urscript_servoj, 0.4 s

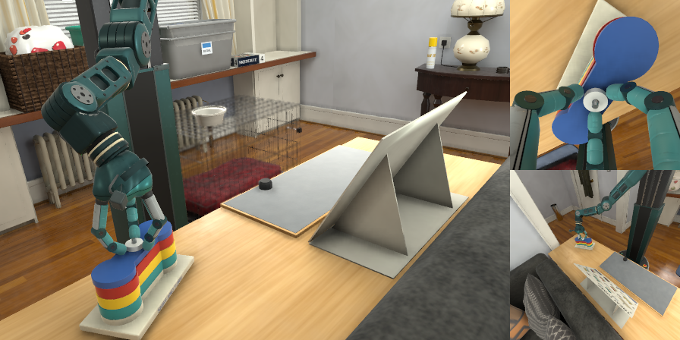R joints 54 41 42 41 -77 93, 446 -376 114, 1 0 -100, -90 -44 0, 33, tips 0 -25 152, 21 12 151, -21 12 151. Torso joints 752. Base. Camera 1026 -680 490, -63 67 -38, 74 67 -5
servoj([0.9339, 0.7189, 0.7247, 0.7079, -1.3520, 1.6254])
rq_move(199)
set_thumb([0.000, -0.025, 0.152])
set_index([0.021, 0.012, 0.151])
set_middle([-0.021, 0.012, 0.151])
set_torso([0.752])
set_base([0.000, 0.000, 0.0000])

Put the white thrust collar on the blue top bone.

servoj([0.9251, 0.6911, 0.8433, 0.6825, -1.4181, 1.6890])
rq_move(163)
set_thumb([0.000, -0.033, 0.152])
set_index([0.032, 0.019, 0.152])
set_middle([-0.033, 0.019, 0.152])
set_base([0.000, 0.000, 0.0001])
